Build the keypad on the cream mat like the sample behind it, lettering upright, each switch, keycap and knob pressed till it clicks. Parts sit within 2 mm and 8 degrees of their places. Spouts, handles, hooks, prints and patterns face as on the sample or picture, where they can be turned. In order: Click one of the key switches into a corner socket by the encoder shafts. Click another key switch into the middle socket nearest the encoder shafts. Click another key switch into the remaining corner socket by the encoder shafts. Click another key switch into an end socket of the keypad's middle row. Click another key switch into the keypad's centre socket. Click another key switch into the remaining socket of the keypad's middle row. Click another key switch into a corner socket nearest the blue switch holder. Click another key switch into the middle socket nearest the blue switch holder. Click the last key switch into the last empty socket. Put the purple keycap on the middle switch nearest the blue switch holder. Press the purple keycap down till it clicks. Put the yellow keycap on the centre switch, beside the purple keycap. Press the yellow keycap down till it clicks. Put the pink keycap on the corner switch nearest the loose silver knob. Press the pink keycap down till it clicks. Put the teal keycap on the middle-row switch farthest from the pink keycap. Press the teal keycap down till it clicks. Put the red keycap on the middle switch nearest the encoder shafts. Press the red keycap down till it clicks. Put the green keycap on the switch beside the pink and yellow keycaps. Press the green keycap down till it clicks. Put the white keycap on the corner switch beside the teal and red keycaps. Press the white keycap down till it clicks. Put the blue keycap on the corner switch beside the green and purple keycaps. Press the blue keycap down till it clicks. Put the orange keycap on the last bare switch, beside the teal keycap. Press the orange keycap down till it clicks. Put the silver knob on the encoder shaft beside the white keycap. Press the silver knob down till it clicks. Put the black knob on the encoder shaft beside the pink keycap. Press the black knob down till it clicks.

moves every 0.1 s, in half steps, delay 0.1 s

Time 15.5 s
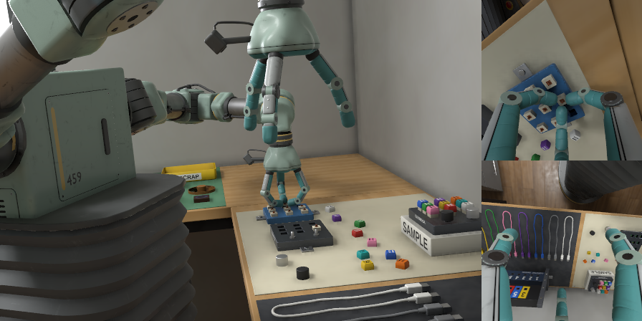C510 R513522432500600500536500593142t500418647i571541647m429541647e469478379 L518588572500600500493500600014t500515633i513492633m487493634e459526612

Lt500497498i495503497m506503496
Lt500491493i487508489m515508488
Lt500486488i479512481m522513480
L498492500t500484486i477513478m524514477
L496482500t500484487
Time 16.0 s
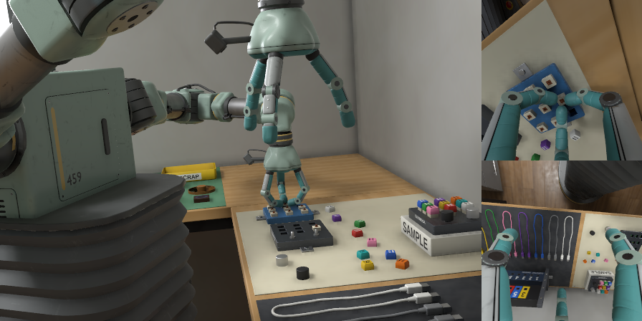C510 R513522432500600500536500593142t500418647i571541647m429541647e469478379 L518588572500600500493500600013t500514633i514492633m487493634e459526612

L497468488
L500458464
L504458432
L508466402
L508480382
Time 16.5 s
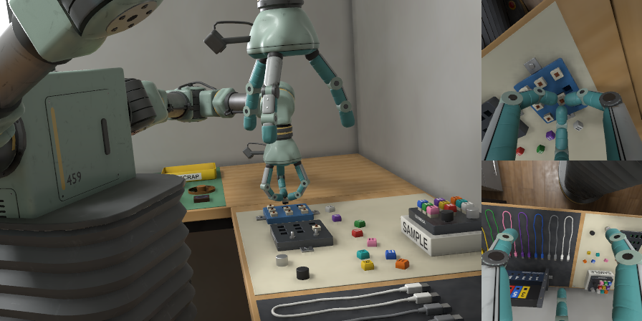C510 R513522432500600500536500593142t500418647i571541647m429541647e469478379 L518582566500600500493500600013t500513633i514492633m487493634e466523611

L507492372
L506500370
L508504368e621446430
L508506370e620452424
L507508374500498500500e617458413
